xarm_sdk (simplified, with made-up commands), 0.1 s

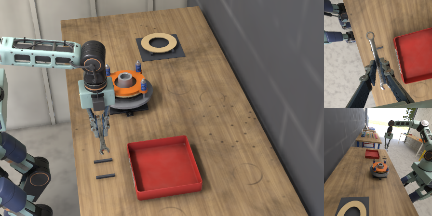R 409 -330 163, 0 10 -100, 100 1 0, 13. Base. Camera 363 -1563 1231, 14 76 -63, 98 -19 -1
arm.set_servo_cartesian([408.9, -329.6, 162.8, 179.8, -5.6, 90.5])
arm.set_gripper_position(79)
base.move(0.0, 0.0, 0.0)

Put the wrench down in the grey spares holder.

arm.set_servo_cartesian([410.1, -333.8, 108.3, 180.0, -5.2, 90.4])
arm.set_gripper_position(0)
base.move(0.2, -0.1, 0.0)
